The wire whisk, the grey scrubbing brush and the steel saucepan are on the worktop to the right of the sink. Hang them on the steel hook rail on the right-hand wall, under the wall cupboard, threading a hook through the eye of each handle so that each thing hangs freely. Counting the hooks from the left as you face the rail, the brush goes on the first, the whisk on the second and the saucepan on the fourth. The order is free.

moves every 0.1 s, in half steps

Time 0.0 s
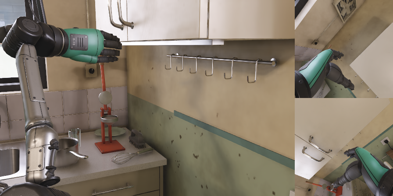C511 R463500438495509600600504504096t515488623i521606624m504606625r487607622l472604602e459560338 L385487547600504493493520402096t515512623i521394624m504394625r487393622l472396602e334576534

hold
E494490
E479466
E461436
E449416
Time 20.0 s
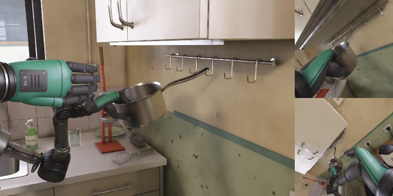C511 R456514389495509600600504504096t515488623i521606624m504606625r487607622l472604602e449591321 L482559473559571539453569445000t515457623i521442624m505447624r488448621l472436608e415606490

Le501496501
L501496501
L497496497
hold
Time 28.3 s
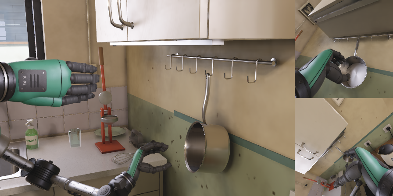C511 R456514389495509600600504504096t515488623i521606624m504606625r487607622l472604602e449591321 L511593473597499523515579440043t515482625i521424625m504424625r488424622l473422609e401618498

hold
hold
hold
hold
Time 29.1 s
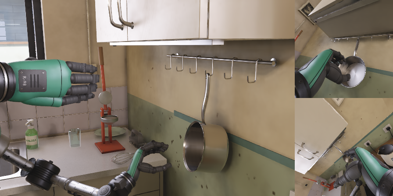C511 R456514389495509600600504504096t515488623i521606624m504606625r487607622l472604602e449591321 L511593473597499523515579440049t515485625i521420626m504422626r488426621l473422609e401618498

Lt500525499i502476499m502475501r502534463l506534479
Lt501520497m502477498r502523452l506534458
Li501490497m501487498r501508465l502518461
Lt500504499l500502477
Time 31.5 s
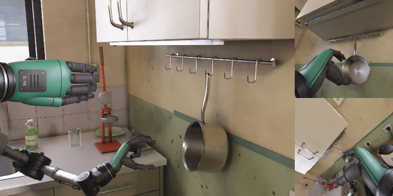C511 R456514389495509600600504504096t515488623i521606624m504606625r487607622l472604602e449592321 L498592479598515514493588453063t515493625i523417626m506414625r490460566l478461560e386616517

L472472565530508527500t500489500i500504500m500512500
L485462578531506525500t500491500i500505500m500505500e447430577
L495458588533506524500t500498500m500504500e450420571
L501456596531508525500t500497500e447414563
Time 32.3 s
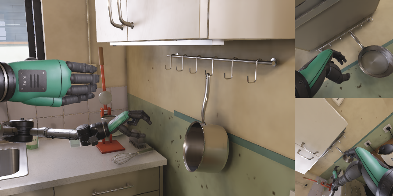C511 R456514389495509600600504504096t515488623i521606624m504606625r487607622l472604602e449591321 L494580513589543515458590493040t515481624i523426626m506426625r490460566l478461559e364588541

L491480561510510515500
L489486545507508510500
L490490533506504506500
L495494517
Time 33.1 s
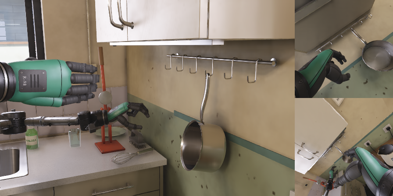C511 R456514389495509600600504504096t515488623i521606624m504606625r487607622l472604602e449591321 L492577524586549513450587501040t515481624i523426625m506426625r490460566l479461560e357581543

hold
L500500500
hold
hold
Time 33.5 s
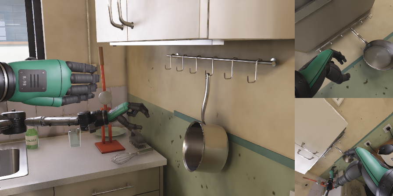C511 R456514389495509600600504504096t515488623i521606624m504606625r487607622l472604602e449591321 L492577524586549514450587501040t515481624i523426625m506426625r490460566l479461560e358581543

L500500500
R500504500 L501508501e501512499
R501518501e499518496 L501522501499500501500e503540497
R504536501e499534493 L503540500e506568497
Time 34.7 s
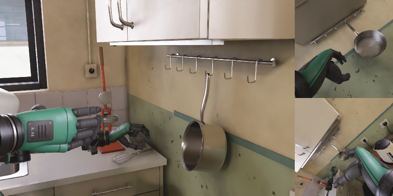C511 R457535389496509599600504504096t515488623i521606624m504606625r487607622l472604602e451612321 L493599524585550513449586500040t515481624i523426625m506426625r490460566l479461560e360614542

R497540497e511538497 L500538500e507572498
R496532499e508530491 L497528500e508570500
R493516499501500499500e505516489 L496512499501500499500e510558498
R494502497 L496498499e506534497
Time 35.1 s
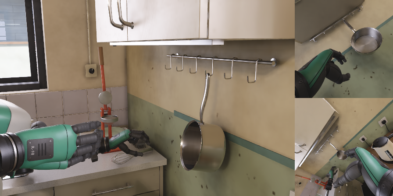C511 R457541388496509600600504504096t515488623i521606624m504606625r487607622l472604602e453617319 L493604525585550514449586501040t515481624i523426625m506426625r490460566l479461560e361627542

R499504507499500501500 L496500504500500500500
hold
R510512504 L501504501
hold
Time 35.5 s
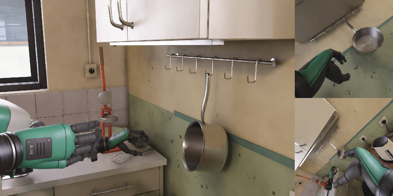C511 R456542389496509599600504504096t515488623i521606624m504606625r487607622l472604602e453617320 L492604525585550514449586501040t515481624i523426625m506426625r490460566l479461560e361626542

R501500499 L501500499
hold
hold
E500493
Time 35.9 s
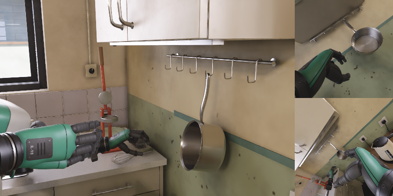C511 R457542389496509599600505504096t515488623i521606624m504606625r487607622l472604602e453617320 L492604525585550514449586501040t515481624i523426625m506426625r490460566l479461560e361626541

E500470
E500439
E500411
E500400
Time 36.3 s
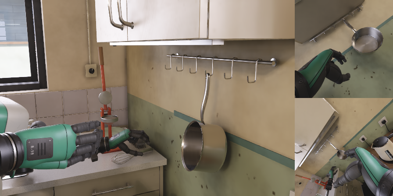C511 R457542389496509599600505504096t515488623i521606624m504606625r487607622l472604602e453617320 L492604525585550514449586501040t515481624i523426625m506426625r490460566l479461560e361626541

E500412
E500442
hold
hold
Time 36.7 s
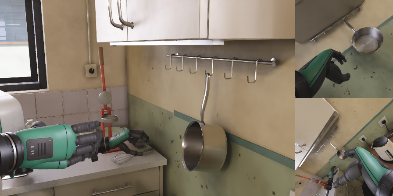C511 R457542389496509599600505504096t515488623i521606624m504606625r487607622l472604602e453617320 L492604525585550514449586501040t515481624i523426625m506426625r490460566l479461560e361626541

hold
hold
hold
hold
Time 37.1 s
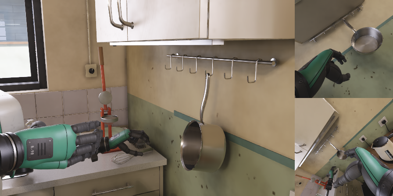C511 R457542389496509599600505504096t515488623i521606624m504606625r487607622l472604602e453617320 L492604525585550514449586501040t515481624i523426625m506426625r490460566l479461560e361626541

hold
hold
hold
hold
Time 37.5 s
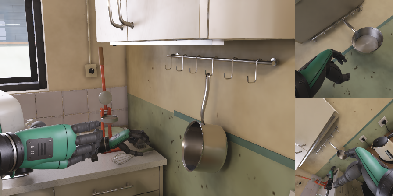C511 R457542389496509599600505504096t515488623i521606624m504606625r487607622l472604602e453617320 L492604525585550514449586501040t515481624i523426625m506426625r490460566l479461560e361626541

hold
L503504508503502506500
L506508520504502513500
L515510531509502520500
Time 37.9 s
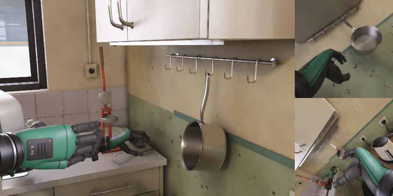C511 R457542389496509599600505504096t515488623i521606624m504606625r487607622l472604602e453617320 L493605527583553514446584502040t515481624i523426625m506426625r490460566l479461560e361623543

L522516535512502525500
L526520539515504531500
L529524542518504534500
L529524545519504532500
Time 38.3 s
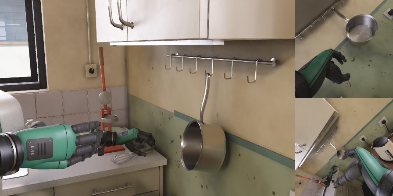C511 R457542389496509599600505504096t515488623i521606624m504606625r487607622l472604602e453617320 L498610535572567518431571511040t515481624i523426625m506426625r490460566l479461560e365612546

L530526543519504532500
L528526549522506532500
L526526551523508531500
L522526558525510529500
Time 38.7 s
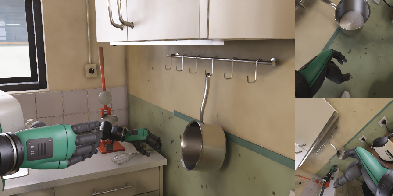C511 R457542389496509599600505504096t515488623i521606624m504606625r487607622l472604602e453617320 L503616545557578527418552523040t515481624i523426625m506426625r490460566l479461560e373607546

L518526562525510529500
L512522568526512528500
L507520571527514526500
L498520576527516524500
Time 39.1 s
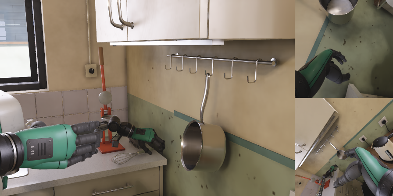C511 R457542389496509599600505504096t515488623i521606624m504606625r487607622l472604602e453617320 L505621559543583536412530537040t515481624i523426625m506426625r490460566l479461560e382605544

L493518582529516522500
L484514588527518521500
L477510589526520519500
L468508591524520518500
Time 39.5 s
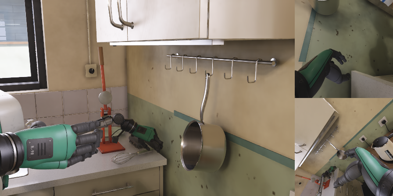C511 R457542389496509599600505504096t515488623i521606624m504606625r487607622l472604602e453617320 L502624576536581546415509551040t515481624i523426625m506426625r490460566l479461560e388603542

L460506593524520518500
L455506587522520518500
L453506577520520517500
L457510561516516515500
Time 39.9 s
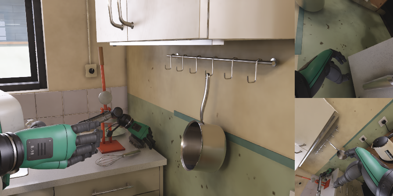C511 R457542389496509599600505504096t515488623i521606624m504606625r487607622l472604602e453617320 L493625594533578553423490563040t515481624i523426625m506426625r490460566l479461560e393600541

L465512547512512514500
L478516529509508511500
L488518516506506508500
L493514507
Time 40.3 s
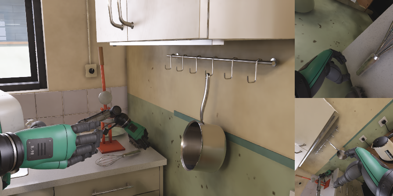C511 R457542389496509599600505504096t515488623i521606624m504606625r487607622l472604602e453617320 L488628601531577555428481567040t515481624i523426625m506426625r490460566l479461560e396598539

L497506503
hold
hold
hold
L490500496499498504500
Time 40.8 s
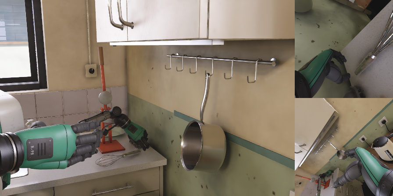C511 R457542389496509599600505504096t515488623i521606624m504606625r487607622l472604602e453617320 L488629601530577556429480567040t515481624i523426625m506426625r490460566l479461560e396598539

L477500492494498509500
L463502486489498511500
L456502482486498512500e468498519
L450504480483496514500
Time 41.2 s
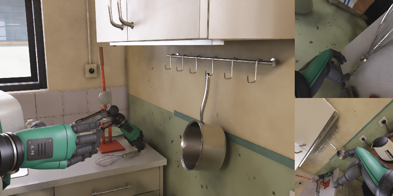C511 R457542389496509599600505504096t515488623i521606624m504606625r487607622l472604602e453617320 L480630598523583550429479567040t515481624i523426625m506426625r490460566l479461560e391598541

L447504480483496517500
L452502481485496516500
L459502482487498513500
L469502486490498510500
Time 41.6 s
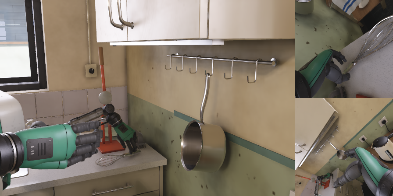C511 R457542389496509599600505504096t515488623i521606624m504606625r487607622l472604602e453617320 L471631594514590542429479568040t515481624i523426625m506426625r490460566l479461560e385598544

L477502492492498509500
L487502496
hold
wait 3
L501504499
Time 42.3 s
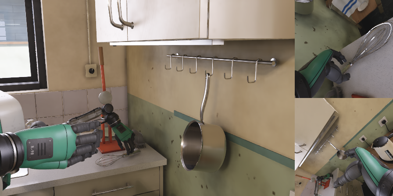C511 R457542389496509599600505504096t515488623i521606624m504606625r487607622l472604602e453617320 L468631593511591540429478568040t515481624i523426625m506426625r490460566l479461560e384598544

L501508499
L500512500
L499510501
L500512500
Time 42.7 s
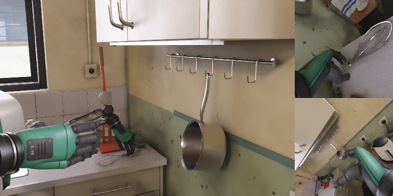C511 R457542389496509599600505504096t515488623i521606624m504606625r487607622l472604602e453617320 L468633593511591540429478568040t515481624i523426625m506426625r490460566l479461560e384599544

L499512499
L499512499
L500510500499500499500
L500510500
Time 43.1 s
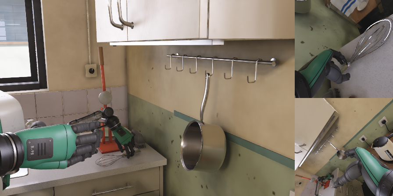C511 R457542389496509599600505504096t515488623i521606624m504606625r487607622l472604602e453617320 L468636593511591540429479568040t515481624i523426625m506426625r490460566l479461560e383600544

L500512500
L500512500
L500512500
L499514501
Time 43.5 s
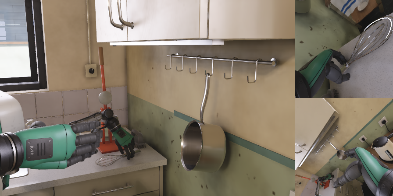C511 R457542389496509599600505504096t515488623i521606624m504606625r487607622l472604602e453617320 L469638593512591539429480568039t515481624i523427625m506426625r490460566l479461560e383601544

L499498501i501498501
hold
Li502497501
hold
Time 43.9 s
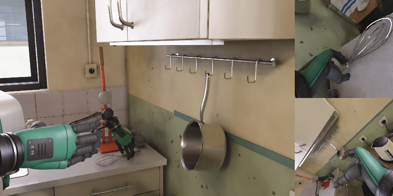C511 R457542389496509599600505504096t515488623i521606624m504606625r487607622l472604602e453617320 L468637593511591539429480568040t515481624i524426626m506426625r490460566l479461560e383601544

Li500499500
hold
L499502501t500495500i500506500m500505500
Li500505500
L499502501i500506500m500505500
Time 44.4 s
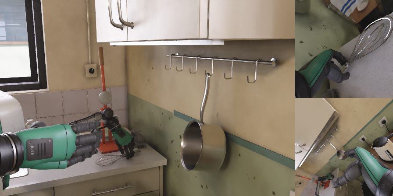C511 R457542389496509599600505504096t515488623i521606624m504606625r487607622l472604602e453617320 L468637593511591539429479568031t515477624i524430626m506431625r490460566l479461560e383601544

Lt500496500i500506500m500505500
Li500506500m500505500
Lt500496500i500506500m500505500
Lt500496500i500506500m500505500
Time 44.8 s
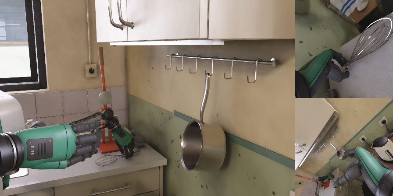C511 R457542389496509599600505504096t515488623i521606624m504606625r487607622l472604602e453617320 L468638593511591539429479568021t515473624i524438626m506437626r490460566l479461560e383601544

Lt500496500i500506500m500505500
Lt500496500i500506500m500506500
Lt500499500i500502500m500501500
Lt501489497i499506498m500504498r500500499l500500499
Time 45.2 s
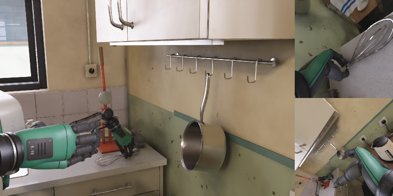C511 R457542389496509599600505504096t515488623i521606624m504606625r487607622l472604602e453617320 L468638593511591540429479568017t515472625i524441626m506440626r490460566l479461560e383601544

Lt502478493i498510496m500509495r500500497l500500497
Lt503471489i497514494m500513493
Lr500500497l501500497
Lt503471489i497514494m499513494r500500497
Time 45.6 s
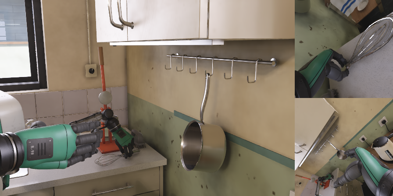C511 R457542389496509599600505504096t515488623i521606624m504606625r487607622l472604602e453617320 L468638593511591540429479568013t516470624i524443625m507441625r490460562l479461556e383601544

L500500500l501499498
Lr500500497l500500498
L500502500
Lr500499497l500500498
hold
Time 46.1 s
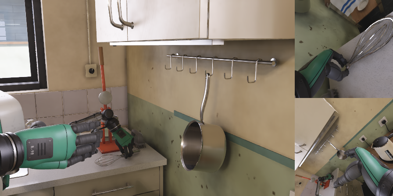C511 R457542389496509599600505504096t515488623i521606624m504606625r487607622l472604602e453617320 L468638593511591540429479568013t516470624i524443625m507441625r490460559l479461553e383601544

hold
L500500500499500501500r500499499l500499499
hold
hold
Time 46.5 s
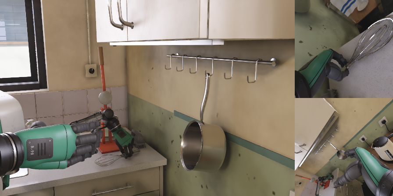C511 R457542389496509599600505504096t515488623i521606624m504606625r487607622l472604602e453617320 L468638593511591539430479568013t516470624i524443625m507441625r490459557l478459552e383601544

L500482497506502500500r500499499l500499499
L500462494513506501500
L501442487520512503500
L504434482527514504500r499499499
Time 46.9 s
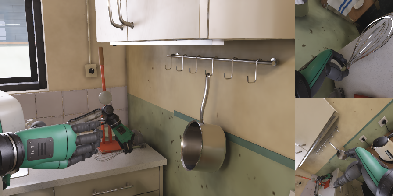C511 R457542389496509599600505504096t515488623i521606624m504606625r487607622l472604602e453617320 L469630592512587547434472569013t516470624i524443625m507441625r490458556l478459551e382599545

L507426476531516505500
L508424472534518505500
L511422466535518504500
L514422463535518504500
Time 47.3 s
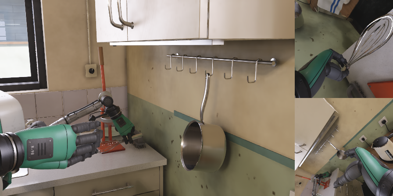C511 R457542389496509599600505504096t515488623i521606624m504606625r487607622l472604602e453617320 L471614587517574565443454568013t516470624i524443625m507441625r490457556l478458551e380595545

L515422462537518505500e503472497
L515424459537518505500e508470497
L516422457535518504500e506474494
L518422453535518504500e513476493
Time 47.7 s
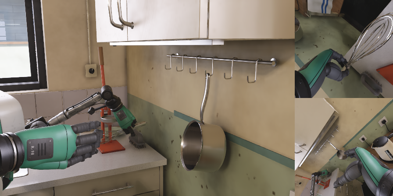C511 R457542389496509599600505504096t515488623i521606624m504606625r487607622l472604602e453617320 L475598579524557579453436560013t516469624i524443625m507441625r490457556l478458551e381590545

L519416452537518502500e517470491
L520420450535518504500
L522416449537518502500
L523416444537518502500
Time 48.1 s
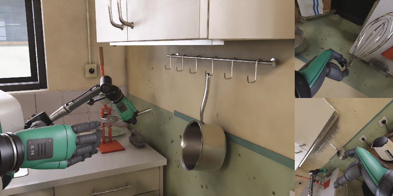C511 R457542389496509599600505504096t515488623i521606624m504606625r487607622l472604602e453617320 L479581569534536587461421548013t516469624i524443625m507441625r490457556l478458551e385584543

L522412443537516502500
L522410443537516502500
L523408442537516502500
L523408442537518502500
